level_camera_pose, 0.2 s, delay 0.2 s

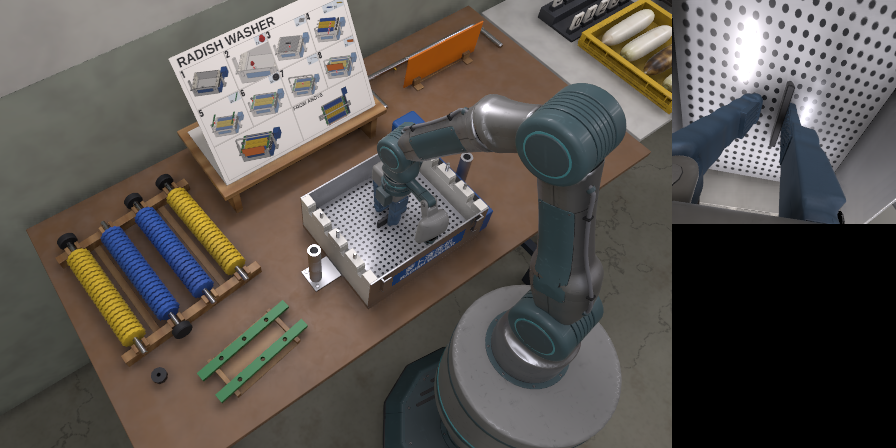R 130 1103 684, 1 100 -1, 58 -1 -81, 28. Base. Camera 1172, 0 86 52, 100 0 0
R532776421501600499558499419028 B500500500

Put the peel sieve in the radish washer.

R533774420500600499558499419028
